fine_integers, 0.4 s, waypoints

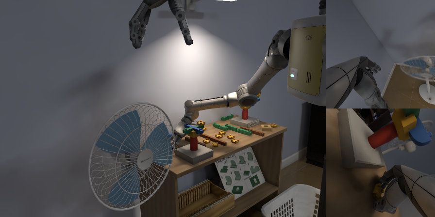R 575 -525 18, 47 -7 -88, 31 95 9, 45, tips 14 20 134, 25 81 136, 7 81 135, -11 44 71. L 599 268 630, 0 0 -100, -100 0 0, 104, tips 9 10 133, 25 -112 135, 6 -113 135, -11 -113 131. Base. Camera 586 893 629, 3 -97 -26, -100 -2 -5
57540,-52548,1782,4478,26070,159,4458,1358,2038,13440,2527,8150,13567,725,8082,13532,-1078,4370,7121,59920,26844,63027,22223,-22203,-26,10370,877,992,13309,2488,-11246,13485,649,-11258,13531,-1135,-11327,13128,0,0,0

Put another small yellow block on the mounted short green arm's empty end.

57528,-52554,1776,4484,26074,158,2900,1515,2886,13444,2524,7216,13572,723,7275,13533,-1076,4326,7053,59921,26823,63031,22231,-22198,-11,10370,877,992,13309,2488,-11246,13485,649,-11258,13531,-1135,-11327,13128,2,-5,1
